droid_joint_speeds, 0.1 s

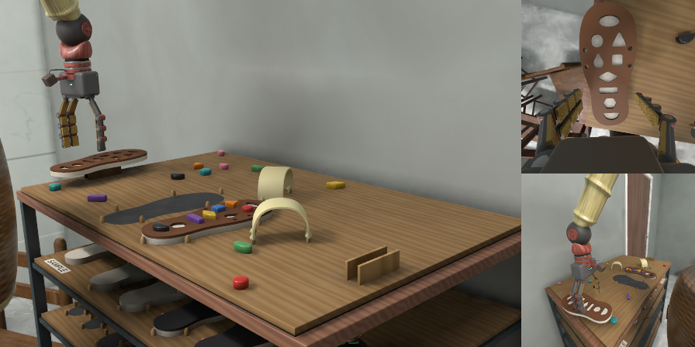R joints -20 -3 68 80 0 35 13, 486 167 102, 0 0 -100, 13 -99 0, 106. Torso joints 346. Base. Camera -279 -1153 369, 71 67 -24, 68 -73 -3

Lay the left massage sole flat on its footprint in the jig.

[0.01, 0.06, 0.03, -0.03, 0.01, -0.06, 0.03, 0.20, 0.000, 0.000, 0.000, 0.00]
